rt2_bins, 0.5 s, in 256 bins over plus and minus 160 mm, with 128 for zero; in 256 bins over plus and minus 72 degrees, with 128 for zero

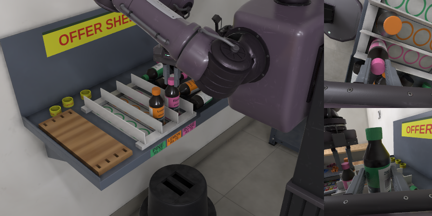R 502 -151 171, 26 97 -1, 97 -26 0, 48. L 418 10 136, 0 -1 -100, 97 23 0, 26. Base. Camera -314 784 743, 59 -58 -56, -71 -70 -2

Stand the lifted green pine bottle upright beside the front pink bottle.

0 128 128 128 128 128 128 160 128 128 124 127 128 128 157 128 128 128
